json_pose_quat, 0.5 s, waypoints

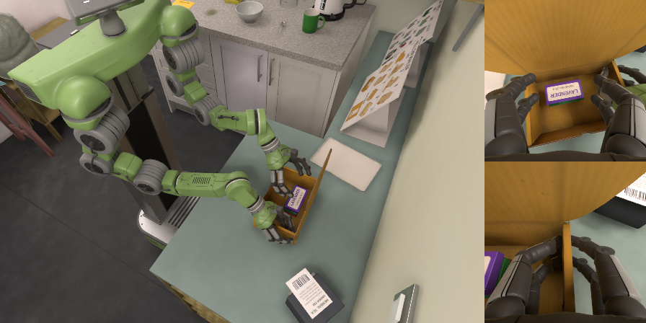R 641 -109 37, 76 -4 -65, 1 -100 7, 2, tips 19 -8 146, 18 10 146, -18 8 145, -18 -10 145. L 597 33 138, 66 -12 -74, -19 -98 -1, 88, tips 18 51 147, 18 -53 147, -18 -52 147, -18 52 147. Base. Camera 715 -492 976, -31 50 -81, 88 48 -4
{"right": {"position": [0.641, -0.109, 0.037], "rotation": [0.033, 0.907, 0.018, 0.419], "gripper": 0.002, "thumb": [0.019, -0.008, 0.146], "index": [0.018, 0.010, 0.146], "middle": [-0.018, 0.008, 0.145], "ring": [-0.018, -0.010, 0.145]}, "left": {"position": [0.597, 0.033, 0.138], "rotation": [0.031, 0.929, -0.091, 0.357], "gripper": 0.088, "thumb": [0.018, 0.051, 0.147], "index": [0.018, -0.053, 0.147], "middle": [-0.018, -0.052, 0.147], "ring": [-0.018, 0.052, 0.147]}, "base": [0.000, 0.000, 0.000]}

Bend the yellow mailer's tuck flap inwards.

{"right": {"rotation": [0.033, 0.907, 0.018, 0.420], "gripper": 0.000, "thumb": [0.019, 0.022, 0.127], "index": [0.017, -0.035, 0.113], "middle": [-0.018, -0.036, 0.106], "ring": [-0.018, 0.035, 0.108]}, "left": {"position": [0.576, 0.040, 0.231], "rotation": [-0.020, 0.878, -0.383, 0.286], "gripper": 0.058, "thumb": [0.018, 0.040, 0.147], "index": [0.018, -0.031, 0.147], "middle": [-0.018, -0.030, 0.147], "ring": [-0.018, 0.031, 0.147]}}
